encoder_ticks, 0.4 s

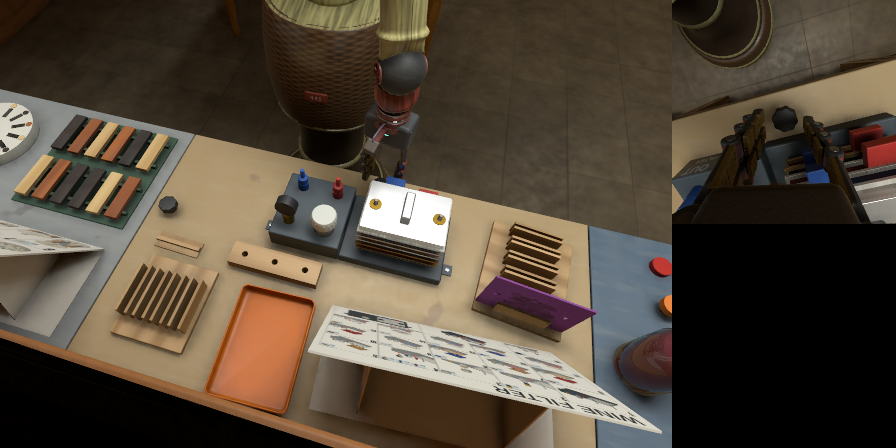R joints -28 18 35 109 1 17 -138, 424 213 62, 0 1 -100, 26 97 1, 52. Torso joints 279. Base. Camera 983 227 785, -49 -10 -87, -23 97 2
1728,2257,2449,3284,2059,2243,482,52,279,0,0,2048

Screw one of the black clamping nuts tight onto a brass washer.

1728,2292,2463,3260,2060,2217,481,52,279,0,0,2048
